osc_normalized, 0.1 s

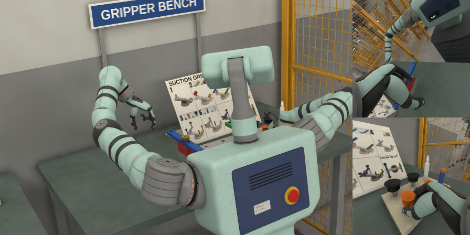R 605 -516 41, 61 35 -71, 50 -87 0, 11, tips 13 28 104, 18 51 105, 4 52 105. L 570 57 234, 0 0 -100, 51 86 0, 31, tips 13 -9 104, 13 -70 105, 6 -37 62. Base. Camera -849 682 845, 83 -44 -36, -49 -87 -7

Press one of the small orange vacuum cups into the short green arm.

[0.000, 0.000, 0.000, 0.000, 0.000, 0.000, 1.00, 0.000, 0.000, 0.000, 0.000, 0.000, 0.000, 0.000, 0.000, 0.000, 0.000, 0.000, 0.000, 0.000, 0.000, 0.000, 0.22, 0.000, 0.000, 0.000, 0.000, 0.000, 0.000, 0.000, 0.000, 0.000, 0.000, 0.000, 0.000]
